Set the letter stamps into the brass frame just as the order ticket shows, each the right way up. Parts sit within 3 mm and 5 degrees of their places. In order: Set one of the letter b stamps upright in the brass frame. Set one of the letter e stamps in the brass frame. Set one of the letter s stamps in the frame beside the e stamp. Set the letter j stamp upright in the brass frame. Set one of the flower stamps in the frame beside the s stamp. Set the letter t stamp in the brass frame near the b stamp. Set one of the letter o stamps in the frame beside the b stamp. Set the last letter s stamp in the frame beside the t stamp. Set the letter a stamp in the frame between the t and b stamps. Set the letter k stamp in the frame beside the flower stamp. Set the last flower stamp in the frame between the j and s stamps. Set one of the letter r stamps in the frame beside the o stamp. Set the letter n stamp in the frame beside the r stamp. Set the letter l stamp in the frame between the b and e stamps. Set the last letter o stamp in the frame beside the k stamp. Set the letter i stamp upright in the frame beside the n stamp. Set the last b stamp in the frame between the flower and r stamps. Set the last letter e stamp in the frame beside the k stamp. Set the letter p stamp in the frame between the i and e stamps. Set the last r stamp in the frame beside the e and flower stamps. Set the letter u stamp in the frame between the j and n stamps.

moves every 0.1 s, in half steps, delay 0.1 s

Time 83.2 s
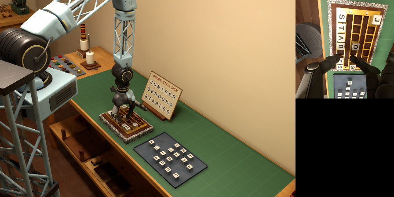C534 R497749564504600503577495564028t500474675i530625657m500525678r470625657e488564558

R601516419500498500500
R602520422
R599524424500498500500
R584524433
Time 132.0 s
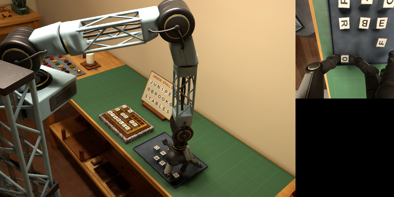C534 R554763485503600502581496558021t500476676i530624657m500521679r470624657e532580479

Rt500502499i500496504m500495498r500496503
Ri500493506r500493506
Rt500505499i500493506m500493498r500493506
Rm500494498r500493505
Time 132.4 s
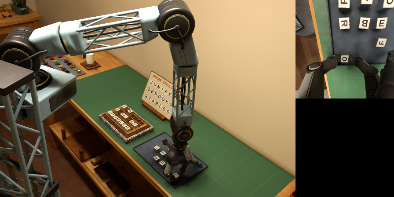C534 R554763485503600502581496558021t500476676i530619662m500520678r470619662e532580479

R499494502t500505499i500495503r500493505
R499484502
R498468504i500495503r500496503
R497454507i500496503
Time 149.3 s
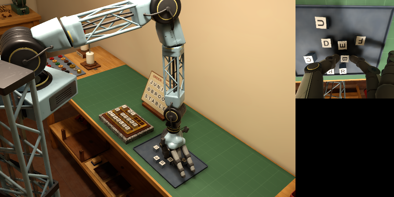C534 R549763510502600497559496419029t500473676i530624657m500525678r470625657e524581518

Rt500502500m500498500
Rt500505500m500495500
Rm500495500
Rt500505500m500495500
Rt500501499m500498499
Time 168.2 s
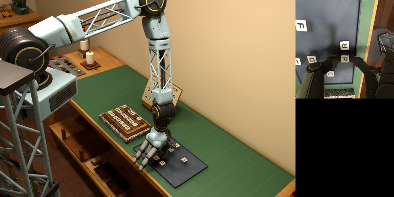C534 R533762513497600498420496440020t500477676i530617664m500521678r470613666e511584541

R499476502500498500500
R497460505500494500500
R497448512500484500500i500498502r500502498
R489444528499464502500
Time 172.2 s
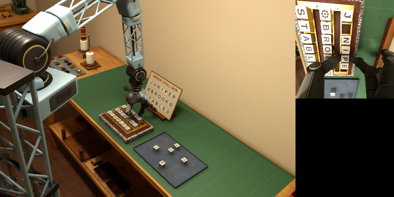C534 R505755585503600502577496563020t500478676i530611667m500521678r470614666e484573566

Rm500501500
Rr500501499
Rt500498500m500501500r500501500
Rt500497500
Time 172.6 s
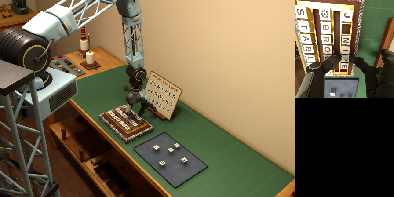C534 R505755585503600502577496563022t500478675i530611667m500523678r470616665e484573566

Rt500495500m500502499
Rm500502500
Rt500494501
hold
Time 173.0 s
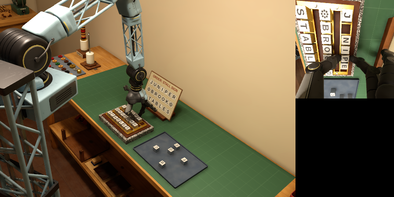C534 R505755585503600502577496563025t500476675i530611667m500525678r470614666e484573566

Rt500494502m500499500
R500500500m500499500
R500498500t500494502
R500492500
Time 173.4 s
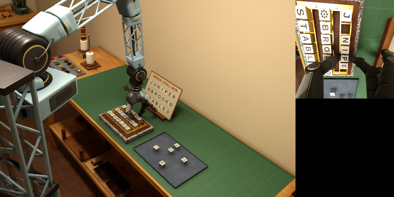C534 R506755585503600502577496563027t500474676i530611667m500524678r470614666e484573566

R502482496t500495501
R504474491t500497501
R512472475t500502500
R522478448500498500500t500503499i500502499r500503498
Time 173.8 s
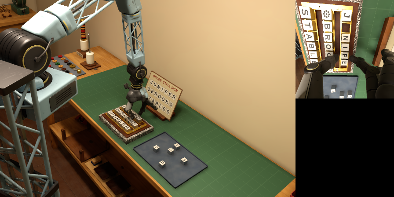C534 R507750582503600502577496563031t500470677i530611667m500524678r470614666e485568564

R533486423i500508495r500507495
R542492400500498500500i500510493
R547498389i500509493r500506494
R548500388500498500500i500506495r500505495
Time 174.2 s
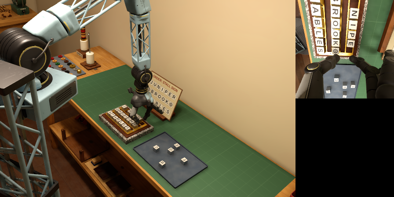C534 R516748559504600503576496565028t500473676i530620662m500524678r470619662e498565549

R548500386
R547502385500498500500i500505496r500505496
R547506385
R546512387499496502500
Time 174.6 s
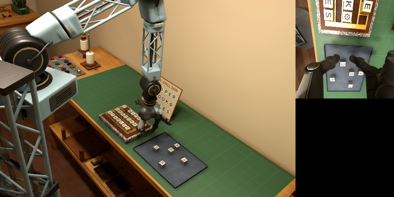C534 R527749534504600503575495566028t500473676i530624657m500524678r470621660e513565528

R548518388r500504496
R548522388500498500500
R542524396
R536522413500498500500r500505496
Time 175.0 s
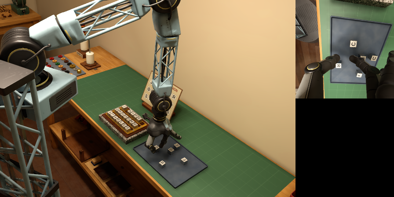C534 R536754511503600503574496568028t500473676i530625657m500524678r470621661e524569506

R527520437r500503497
R514514465r500504496
R505508485r500501499
Rr500501499
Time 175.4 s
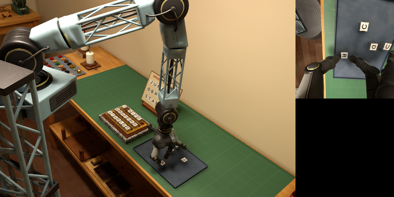C534 R539757504503600503573496568028t500473676i530625657m500524678r470624657e528572497

hold
hold
R500516500
R500530500500498500500
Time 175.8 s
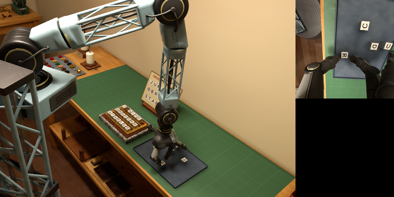C534 R539758504503600503573496568028t500473676i530625657m500524678r470624657e528574498

R500530500
R502520501
R500512500
hold
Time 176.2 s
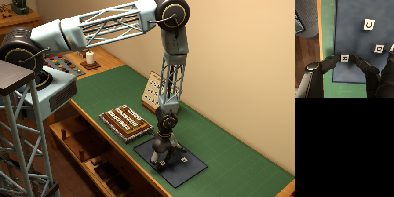C534 R539763504503600503573496569028t500473676i530625657m500524678r470624657e529579498

hold
hold
Rt500502500m500498500
Rt500505500m500495500
Rm500495500
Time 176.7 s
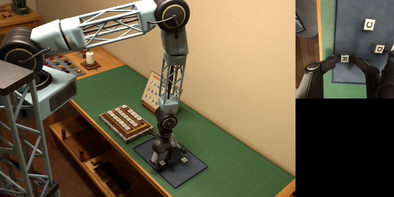C534 R539763504503600503573496569025t500475676i530625657m500523678r470624657e529579498

Rt500505500m500495500
Rt500501500m500497499
Rt500502499i500496503m500495498r500495504
Ri500494505r500493506
Rt500504499i500493506m500494498r500493506
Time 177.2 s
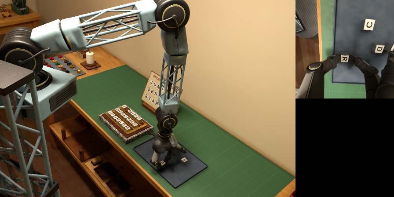C534 R539763504503600503573496569021t500476676i530621660m500520678r470621660e529579498

R497498501i500492506r500493505
R497488501i500493505r500493505
R499476502
R499460506i500496503r500496503
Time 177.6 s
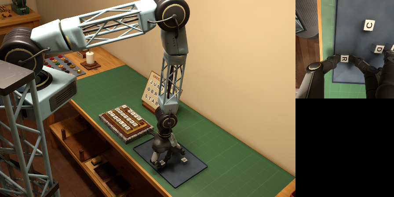C534 R539761504503600503573496569020t500477676i530614665m500520678r470614665e529576498

R493450515
R486444540
R474446565500502500500
R466456592500504500500
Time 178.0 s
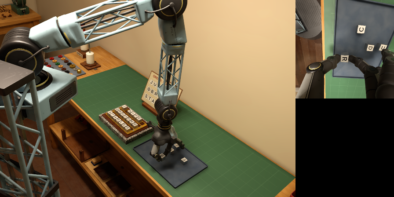C534 R536749512503600503573495568020t500477676i530611668m500520678r470611668e523565504

R459470607
R458486615500502500500
R458496615500504500500
R458502615500504500500
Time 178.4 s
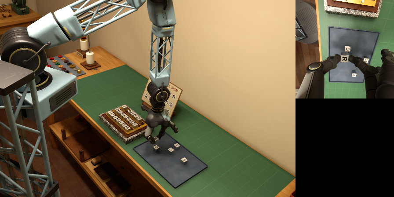C534 R528745536503600503575495566020t500477676i530611668m500520678r470611668e513561526

R457502617500504500500
R455504616
R460506611500502500500
R465508596500502500500
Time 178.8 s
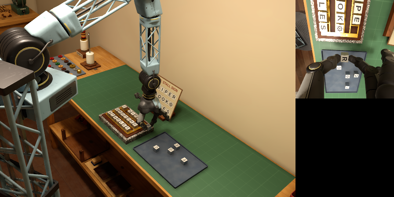C534 R518746561503600503577496564020t500477676i530611668m500520678r470611668e499563547

R473506578500502500500
R482504549
R491502524
hold
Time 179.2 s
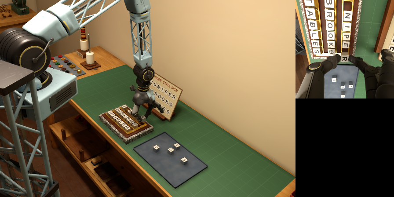C534 R514747574503600502577496563020t500477676i530611668m500520678r470611668e492565556

R500500500
hold
R500500500
R500502500
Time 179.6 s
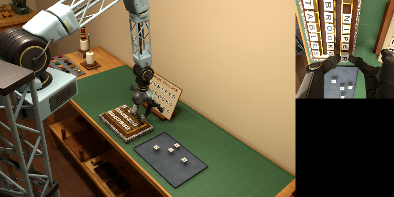C534 R514747574503600502577496563020t500477676i530611668m500520678r470611668e492566556

R502512501499502502500
R502524501498502504500
R500528500
R500522500
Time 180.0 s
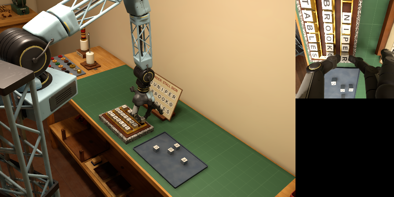C534 R514752574502600501578498563020t500477676i530611668m500520678r470611668e493570557

R500520500
R500518500
hold
hold
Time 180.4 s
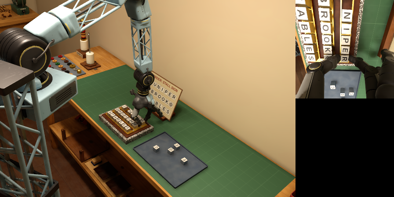C534 R514755574502600502578498563020t500477676i530611668m500520678r470611668e494573557

hold
hold
hold
Rt500502499m500497499
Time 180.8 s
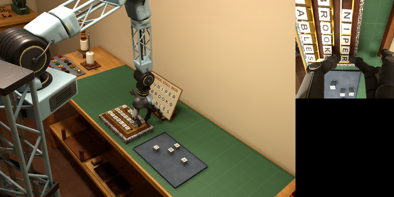C534 R514755574502600502578498563020t500477676i530611668m500520678r470611668e494573557

Rt500501500m500499500
Rt500499500m500501500
hold
Rt500498500m500501500
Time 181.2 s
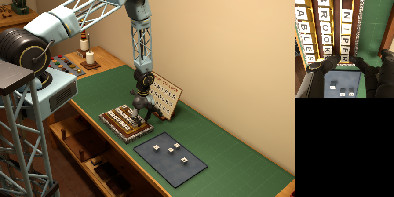C534 R514755574502600502578498563022t500477676i530611668m500522679r470611668e494573557

Rt500497500
Rt500495500m500503499
Rt500494500
hold
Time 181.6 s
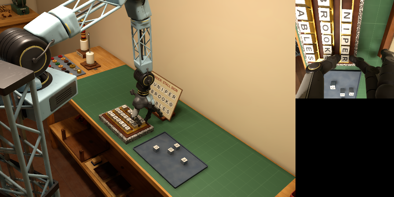C534 R514755574502600502578498563026t500475675i530611668m500524678r470611668e494573557

Rt500494501m500501500
R500502500
Rt500494501
R500498500
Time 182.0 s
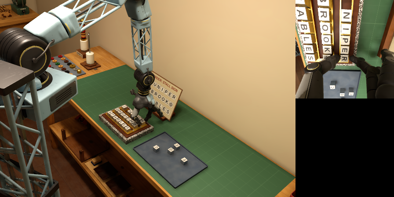C534 R514755574501600502578498563028t500473675i530611668m500525678r470611668e494573557

R500492500t500494501
R503484497500498500500
R507474494500492500500t500498501
R522472481502478501500t500502500
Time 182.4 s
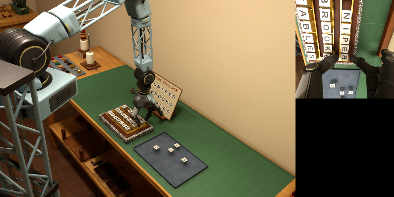C534 R515752574501600501576498565033t500468676i530611668m500525678r470611668e494570556

R543478465502460501500t500504500i500503498r500503498e534480454
R564486448503440499500i500508494r500508494e554490435
R580494436503424499500i500511492r500511492e574500411
R589504427502416501500t500502500i500510492r500510492e584514394
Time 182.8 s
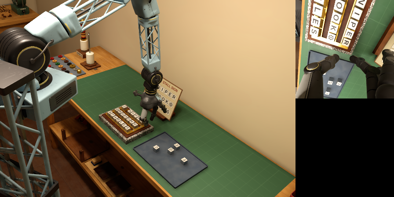C534 R530749561500600503535497594030t500472676i530620661m500525678r470619662e505567542

R591512423502416501500r500507495
R590518425503416499500i500503497r500504497
R589522427503414499500i500504496
R585524431501418498500
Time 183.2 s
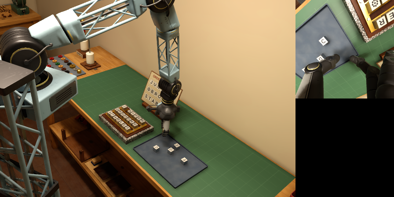C534 R550753545498600504470496595029t500473676i530621661m500525678r470624657e522574517

R574524440501430498500
R553520456501450498500r500501499
R530514474501472498500
R513508491501488498500
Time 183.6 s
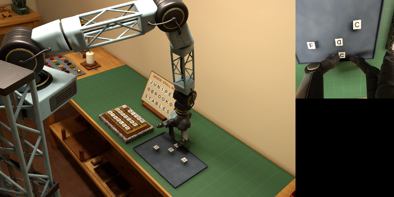C534 R560757537497600503441496581029t500473676i530621660m500525678r470623658e529581502

R503504497500496500500
Rr500502498
hold
hold
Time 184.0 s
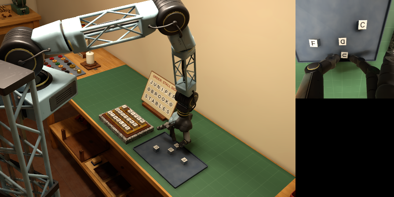C534 R560757536497600503440496580029t500473676i530621660m500525678r470623659e530582501

hold
R500514500
R498528499
R498532499
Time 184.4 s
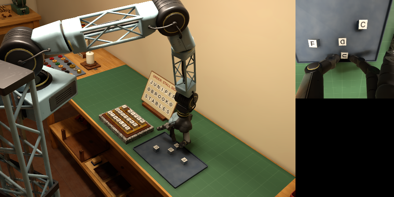C534 R560760536497600503440496580029t500473676i530621660m500525678r470623659e530584501

R500524500
hold
R500502500
hold
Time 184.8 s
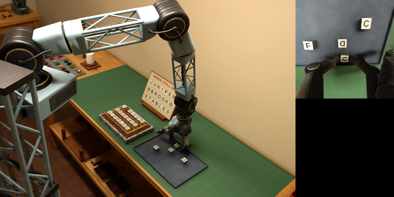C534 R560763536497600503440496580029t500473676i530621660m500525678r470623659e530587502

hold
Rt500504500i500504496m500497500r500502498
Rt500506500m500495500
hold
Rt500505500i500504496m500495500
Rt500502499m500498499
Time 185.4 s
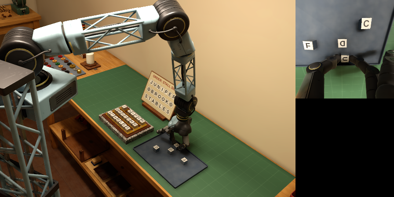C534 R560763536497600503440496580021t500477676i530620661m500522678r470622660e530587502

Rt500503498i500502498m500495498r500500499
Ri500499500r500498502
Rt500504499i500499501m500494499r500497502
R500494500r500499501
